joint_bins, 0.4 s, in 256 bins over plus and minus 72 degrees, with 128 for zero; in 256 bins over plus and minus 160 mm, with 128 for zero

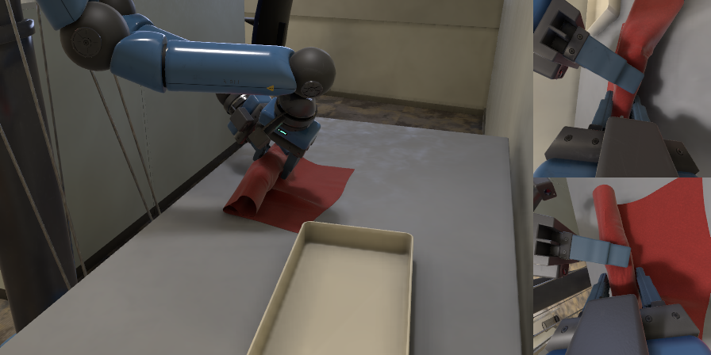R joints -14 16 71 29 -101 -60, 441 -18 53, -35 41 -84, 89 -15 -44, 50. L joints -23 -17 95 22 -26 -103, 447 22 49, 67 -46 -58, -61 11 -79, 33. Torso joints 773. Base. Camera 631 -904 428, -20 89 -41, 98 22 -1

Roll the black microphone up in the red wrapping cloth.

121 109 159 113 148 127 156 133 142 133 120 72 148 62 128 128 128 128
